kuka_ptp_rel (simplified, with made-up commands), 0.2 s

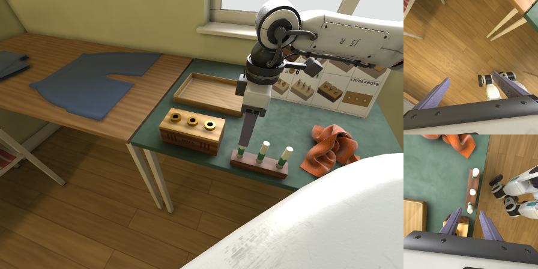R joints 96 72 -86 125 -83 97 12, 358 -304 939, 0 0 -100, -66 75 0, 54. L joints 107 64 -87 112 104 -104 50, 399 300 1013, 0 0 -100, 0 -100 0, 128. Torso joints 323. Base. Head -30 48. Camera 138 -39 1291, 58 -34 -74, -50 -87 0

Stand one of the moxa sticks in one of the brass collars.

R: PTP_REL {A1 -0.65, A2 0.10, A3 -0.29, A4 0.06, A5 -0.71, A6 -0.65, A7 -0.11}
